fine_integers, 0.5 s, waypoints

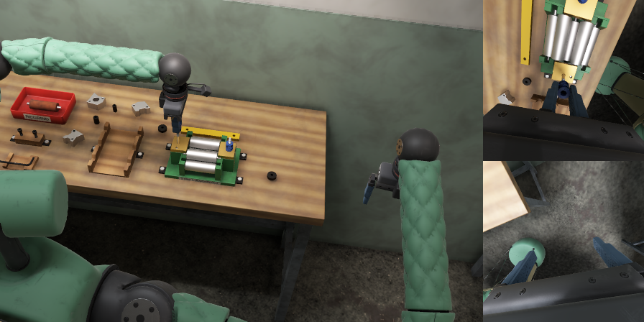R 510 -714 235, 0 0 -100, 0 -100 0, 110. L 676 -96 161, 0 0 -100, -99 -13 0, 21. Base. Camera -305 -482 1228, 64 12 -76, 25 -97 6
51009,-71413,23536,-31412,6,34,11000,67601,-9623,16145,-23587,20742,66,2082,0,0,0

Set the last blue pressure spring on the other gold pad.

51007,-71437,23523,-31408,6,54,11000,67633,-9605,12963,-23617,20768,-23,0,-1,0,1
